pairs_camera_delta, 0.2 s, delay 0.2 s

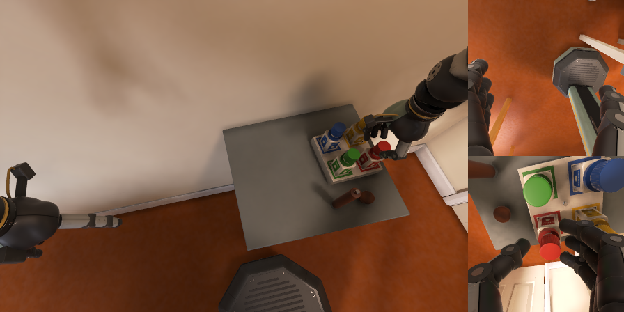R 379 -32 576, 6 41 91, -12 -90 41, 41, tips 0 -28 145, 23 24 146, 0 31 147, -23 24 146. L -306 145 427, 6 41 91, 97 -22 4, 126, tips 0 76 145, 23 -74 147, 0 -74 147, -23 -74 147. Base. Camera 707, -6 -41 -91

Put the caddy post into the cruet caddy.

R: position x=-40 y=+16 z=-11 rotation rx=-2.1 ry=-14.4 rz=-32.3 grip=-2 thumb thumb_x=+0 thumb_y=-1 thumb_z=+0 index index_x=+0 index_y=+3 index_z=+1 middle middle_x=+0 middle_y=-3 middle_z=-1 ring ring_x=+0 ring_y=+3 ring_z=+1 | L: position x=-1 y=-1 z=+1 | base forward=+0 left=+0 turn_left=+0.0
